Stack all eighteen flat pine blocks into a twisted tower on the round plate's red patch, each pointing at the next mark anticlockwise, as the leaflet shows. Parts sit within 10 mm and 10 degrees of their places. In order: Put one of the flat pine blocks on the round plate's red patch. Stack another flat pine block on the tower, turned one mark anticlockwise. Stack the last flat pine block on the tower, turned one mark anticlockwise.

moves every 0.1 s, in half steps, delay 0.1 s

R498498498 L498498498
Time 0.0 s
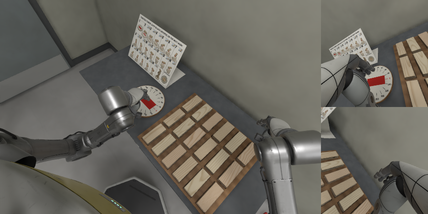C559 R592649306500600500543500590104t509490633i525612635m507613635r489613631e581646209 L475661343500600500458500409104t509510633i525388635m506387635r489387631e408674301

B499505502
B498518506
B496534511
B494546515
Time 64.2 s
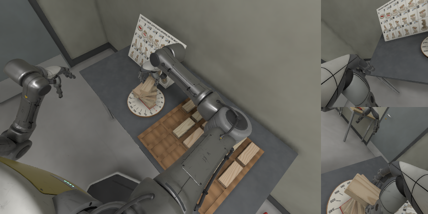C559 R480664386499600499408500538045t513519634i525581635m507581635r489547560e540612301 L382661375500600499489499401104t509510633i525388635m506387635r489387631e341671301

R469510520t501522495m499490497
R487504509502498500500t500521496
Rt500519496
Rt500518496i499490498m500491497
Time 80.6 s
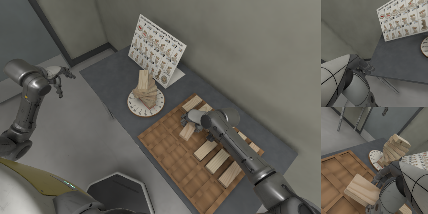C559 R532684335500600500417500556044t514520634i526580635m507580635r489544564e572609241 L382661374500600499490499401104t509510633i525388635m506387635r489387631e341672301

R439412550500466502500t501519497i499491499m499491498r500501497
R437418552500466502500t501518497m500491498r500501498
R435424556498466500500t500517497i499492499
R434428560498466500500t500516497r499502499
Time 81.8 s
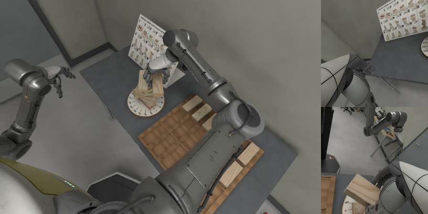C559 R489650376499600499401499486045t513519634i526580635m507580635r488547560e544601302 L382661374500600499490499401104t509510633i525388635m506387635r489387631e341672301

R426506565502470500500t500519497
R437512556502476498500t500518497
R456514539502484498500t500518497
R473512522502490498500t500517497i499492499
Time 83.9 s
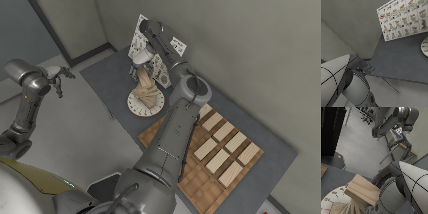C559 R475660390500600500406500466055t513514634i525585636m507585636r488546561e519602318 L382661374501600499489499401104t509510633i525388635m506387635r489387631e341672301

R502498494t500497500r501497507
R504498494r500498507
hold
Rr500500503
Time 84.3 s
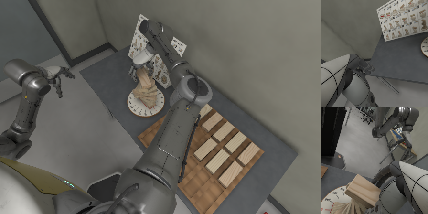C559 R475660389500600500406500466062t512511634i525590636m507590636r489543570e520602318 L382661374501600499489499401104t509510633i525388635m506387635r489387631e341672301

hold
hold
R500476496
R506454494500502500500
R531438476500510500500t500501500
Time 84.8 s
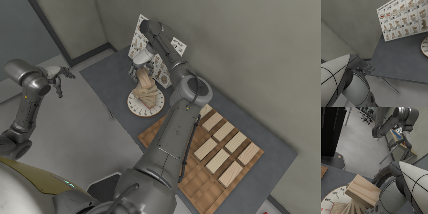C559 R475657389500600500406500466062t512511634i525590636m507590636r489543571e521601318 L382661375501600499489499401104t509510633i525388635m506387635r489387631e341672301

R555436456500520500500e587480454
R578452437500526502500e610490431
R583478425500530502500e609502419
R583506421498530502500e600516408
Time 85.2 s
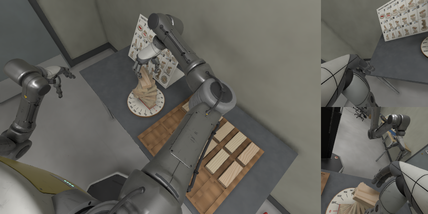C559 R487646380500600501402500480062t512512634i525590636m507590636r489543571e543598304 L382661374501600499489499401104t509510633i525388635m506387635r489387631e341672301

R579524421498530502500e588520402
R575540421498532502500e578524399
R571548423498532500500
R570554426498530500500
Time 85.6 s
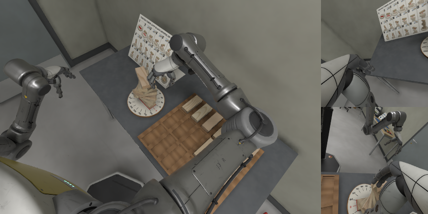C559 R503652364500600500400500503062t512512634i525590636m507590636r489543571e560603282 L382661374501600499489499401104t509510633i525388635m506387635r489387631e341671301

R570556428500530500500
R568558428500530502500
R566560430500530502500
R566562430498530500500
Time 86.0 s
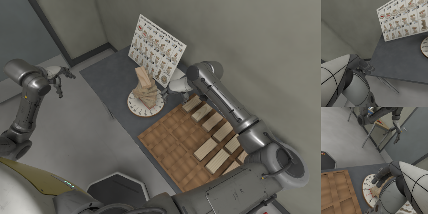C559 R517664349499600500403499525062t512512634i525590636m507590636r489543571e569606260 L382661374501600499489499401104t509510633i525388635m506387635r489387631e341671301

R566564432500530500500e522502410
R564564434500530500500e519496415
R564564434500530500500
R566564434500530498500
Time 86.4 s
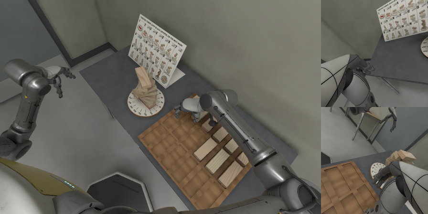C559 R531678335499600500411499546062t512512634i525590636m507590636r489543571e573606241 L382661374501600499489499401104t509510633i525388635m506387635r489387631e341672301

R568564436500530498500
R568564438500530500500
R566562438500530500500
R561556444500528498500
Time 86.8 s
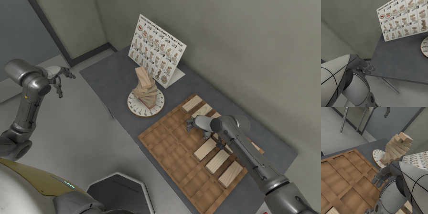C559 R546692322499600500423499564062t512512634i525590636m507590636r489543571e573606227 L382661374501600499489499401104t509510633i525388635m506387635r489387631e341672301

R555548450500524498500
R540534465500516500500
R527522476500510500500
R513510489
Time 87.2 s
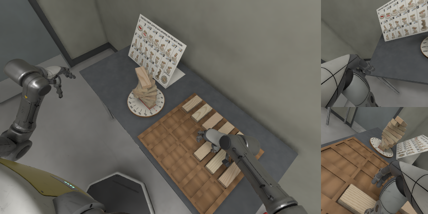C559 R556701313499600500434499575062t512512634i525590636m507590636r489543571e573607220 L382661374500600499489499401104t509510633i525388635m506387635r489387631e341672301

hold
R498496500
hold
hold
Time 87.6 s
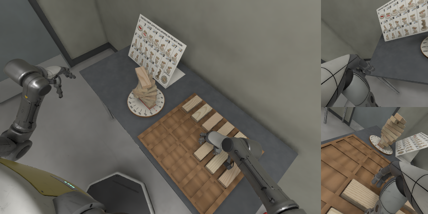C559 R557702312499600500435500576062t512512634i525590636m507590636r489543571e573607220 L382661374500600499489499401104t509510633i525388635m506387635r489387631e341672301

hold
R496498500
R496498502
hold
hold
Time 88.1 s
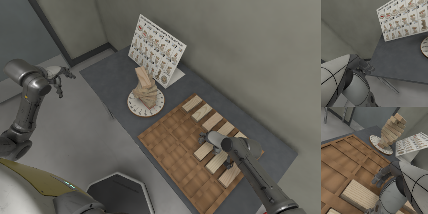C559 R557702312499600500435500576062t512512634i525590636m507590636r489543571e573607220 L382661374500600499489499401104t509510633i525388635m506387635r489387631e341672301

hold
R496512498
R496528498t500502500i500499500m500498500
R496536498t501505500i500495500m500494500
R498534500t501508500i500492500m500491500
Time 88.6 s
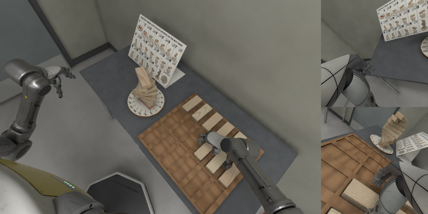C559 R557706312499600500435500576060t512513634i525589636m507589636r489543571e572611221 L382661374500600499489499401104t509510633i525388635m506387635r489387631e341672301

R498526498t501504500i500495500m500494500
R496516498t501504500i500495500m500495500
R498506498t500504500m500497499
R498498498t501516497i499491498m500491497r500500498
